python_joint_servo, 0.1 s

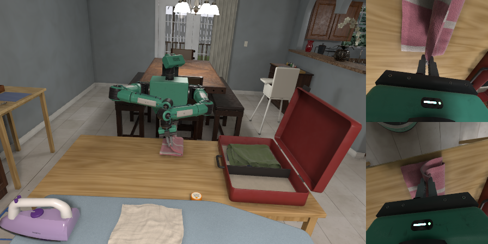R joints 102 18 -98 99 102 -72 80, 538 50 887, 1 22 -98, 1 98 22, 8. L joints 92 7 -86 60 81 -104 51, 715 41 885, 1 22 -98, 1 98 22, 8. Torso joints 487. Base. Camera 2038 61 1633, -91 4 -41, 1 100 6
right.servo_j([1.784, 0.314, -1.706, 1.734, 1.788, -1.256, 1.401])
right.gripper.move(0.008)
left.servo_j([1.605, 0.117, -1.504, 1.039, 1.416, -1.817, 0.885])
left.gripper.move(0.008)
torso.move(0.487)
base.move(0.000, 0.000, 0.000)

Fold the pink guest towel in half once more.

right.servo_j([1.750, 0.364, -1.696, 1.773, 1.767, -1.197, 1.391])
right.gripper.move(0.004)
left.servo_j([1.607, 0.070, -1.540, 1.002, 1.386, -1.842, 0.888])
left.gripper.move(0.005)
base.move(0.000, 0.000, -0.001)
